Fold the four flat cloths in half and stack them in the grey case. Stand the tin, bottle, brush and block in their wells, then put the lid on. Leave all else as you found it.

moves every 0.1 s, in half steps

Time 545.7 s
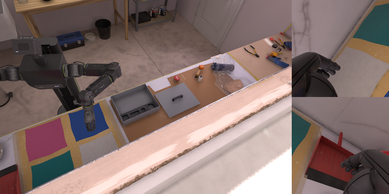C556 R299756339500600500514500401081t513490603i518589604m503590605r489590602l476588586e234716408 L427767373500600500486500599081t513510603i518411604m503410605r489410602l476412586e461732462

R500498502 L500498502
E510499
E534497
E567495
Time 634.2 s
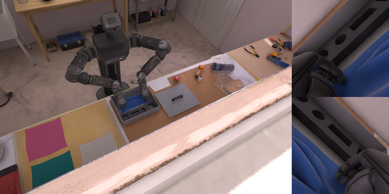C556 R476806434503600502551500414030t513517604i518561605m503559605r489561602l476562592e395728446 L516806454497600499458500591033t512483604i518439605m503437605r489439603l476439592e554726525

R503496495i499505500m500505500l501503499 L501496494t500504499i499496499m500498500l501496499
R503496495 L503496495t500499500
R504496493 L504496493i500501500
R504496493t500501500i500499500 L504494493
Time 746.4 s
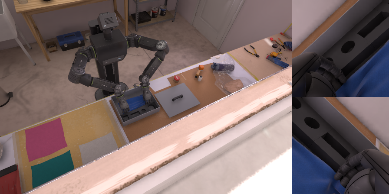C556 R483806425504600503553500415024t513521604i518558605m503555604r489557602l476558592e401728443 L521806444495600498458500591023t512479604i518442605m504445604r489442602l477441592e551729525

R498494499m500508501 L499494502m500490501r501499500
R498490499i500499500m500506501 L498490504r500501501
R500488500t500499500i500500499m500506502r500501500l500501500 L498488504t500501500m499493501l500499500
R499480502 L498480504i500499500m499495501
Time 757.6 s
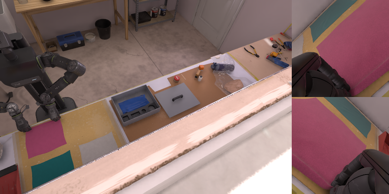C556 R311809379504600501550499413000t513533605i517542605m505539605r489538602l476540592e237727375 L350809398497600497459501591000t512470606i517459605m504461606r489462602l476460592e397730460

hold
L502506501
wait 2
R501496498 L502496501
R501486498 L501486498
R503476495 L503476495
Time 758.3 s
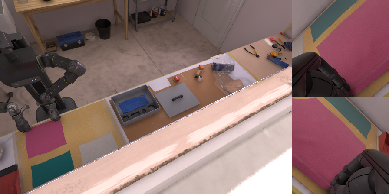C556 R311809378503600501550499413000t513533605i518542605m505539606r489538602l476540592e237727375 L351809398497600498459501591000t513470606i518459605m504461606r489462602l476460592e397730460

R504466493t504532483 L504468493
R505462491 L504464493
R505462489e495474509 L504464493
R505464489 L505464491500502500500
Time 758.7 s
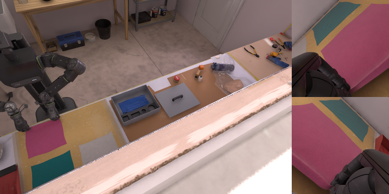C556 R312803377504600501550499413000t513534605i518542605m505539606r489538602l476540592e235723376 L352803396497600498459501591000t513470606i518459605m504461606r489462602l476460592e397727462

R504466488 L505466491e495476506
R505470491 L505470491
R502476492m500490494 L503476495
R502484496 L502484496
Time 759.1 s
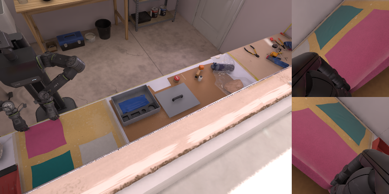C556 R313798375504600501550499413000t513534605i518542605m504540606r489538602l476540592e234720377 L352798395497600498460501592000t513470606i518459605m504461606r489462602l476460592e396723463

hold
hold
hold
hold
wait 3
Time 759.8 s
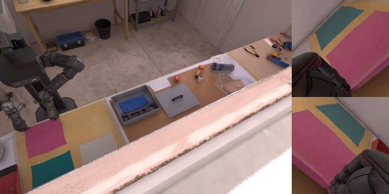C556 R313797375504600501550499413000t513535605i518542606m502539606r489538602l476540592e234719378 L353797394497600498460501592000t513470606i518459605m504461606r489462602l476460592e396723463

hold
hold
R497498501
R498496499 L500496500
R502492496 L502490496
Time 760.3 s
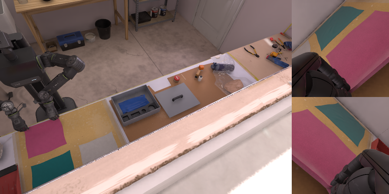C556 R313797374504600501550499413000t513535605i518542606m502539606r489538602l476540592e234719378 L353797394497600498460501592000t513470606i518459605m504461606r489462602l476460592e396723463

R505484491 L505482491
R507476486499498502500 L507476486
R510468480 L510468480
R511460474 L513460475
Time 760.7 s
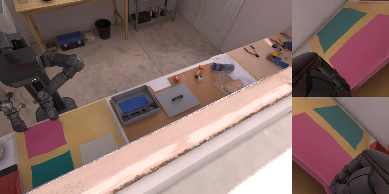C556 R315793372503600501550499414000t513535605i518542606m502539606r489538602l476540592e234718378 L354793392497600498460501592000t513470606i518459605m504461606r489462602l476460592e396721464

R513452471 L513450471
R515446467e496476512 L515444467501498498500
R516440465e498474513 L515440467
R515438467e498476513 L515438467
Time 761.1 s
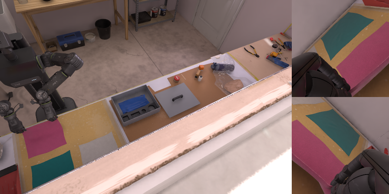C556 R317785366503600501550499414000t513535605i518542606m502539606r489538602l476540592e233714380 L356785386497600499459500591000t513470606i518459605m504461606r489462602l476460592e395718464

R514436469500500500500e498478513 L515436470500500500500
R513436471 L515436472e486474502
R510434471 L512434472
R509434473 L510434476
